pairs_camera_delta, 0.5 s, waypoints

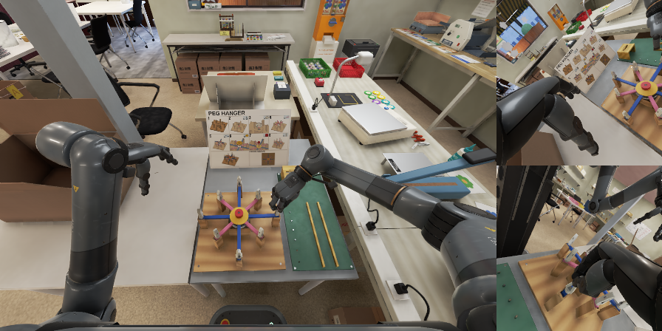R 115 153 668, -19 75 64, -83 22 -51, 0, tips 17 40 122, 24 49 123, 6 58 125, -14 43 56. L -254 26 529, -1 67 74, -33 70 -63, 96, tips 17 13 122, 29 -106 123, 6 -107 125, -18 -107 121. Base. Head 0 49. Camera 756, 0 -66 -75

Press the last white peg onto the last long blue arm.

R: position x=+1 y=+13 z=+16 rotation rx=-0.1 ry=+0.2 rz=-0.2 thumb thumb_x=+7 thumb_y=+40 thumb_z=-25 index index_x=-2 index_y=-20 index_z=-11 middle middle_x=+0 middle_y=-25 middle_z=-14 ring ring_x=+0 ring_y=+0 ring_z=+0 | L: position x=+1 y=-1 z=+1 rotation rx=+0.2 ry=-0.1 rz=+0.2 | base forward=+0 left=+0 turn_left=+0.0 | head pan=+0.0 tilt=-0.5
